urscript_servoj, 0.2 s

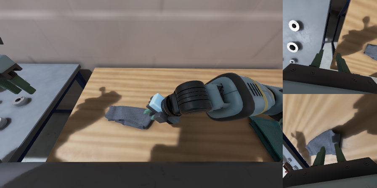R joints 106 38 -82 135 66 -73 -56, 389 -38 879, 22 43 -88, -39 -79 -48, 30. L joints 130 77 -79 113 100 -107 37, 422 414 1004, 1 0 -100, -1 -100 0, 42. Torso joints 359. Base. Head 0 52. Camera 206 0 1254, 62 0 -78, 0 -100 0
servoj([1.8548, 0.6644, -1.4287, 2.3595, 1.1502, -1.2767, -0.9850]) # right
rq_move(185) # right
servoj([2.2744, 1.3459, -1.3830, 1.9807, 1.7431, -1.8734, 0.6519]) # left
rq_move(158) # left
set_torso([0.359])
set_base([0.000, 0.000, 0.0000])
set_head([-0.0015, 0.9009])

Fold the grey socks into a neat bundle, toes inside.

servoj([1.9568, 0.5446, -1.4160, 2.2591, 1.3241, -1.3950, -1.0390]) # right
rq_move(164) # right
servoj([2.2739, 1.3464, -1.3833, 1.9798, 1.7428, -1.8727, 0.6505]) # left
set_base([0.000, 0.000, -0.0001])
